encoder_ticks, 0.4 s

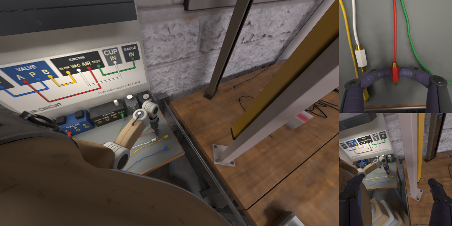R joints 81 118 -38 144 -26 47 -136, 241 -256 544, 45 78 -44, 76 -59 -27, 126, tips 0 -74 146, 0 74 147. L joints 12 0 5 84 -8 -95 -125, 377 294 2, 0 0 -100, 62 79 0, 11, tips 0 14 131, 0 -14 131. Torso joints 647. Base. Head 27 51. Camera 81 33 671, 56 29 -78, 45 -89 0
2964,3386,1615,3681,1755,2578,501,126,0,-74,146,0,74,147,2181,2049,2105,3000,1953,964,630,11,0,14,131,0,-14,131,647,0,0,2048,2355,2627

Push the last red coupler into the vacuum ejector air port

2964,3386,1615,3681,1755,2578,501,126,0,-74,146,0,74,147,2180,2047,2112,3021,1950,944,626,0,0,11,128,0,-8,128,647,0,0,2048,2355,2627
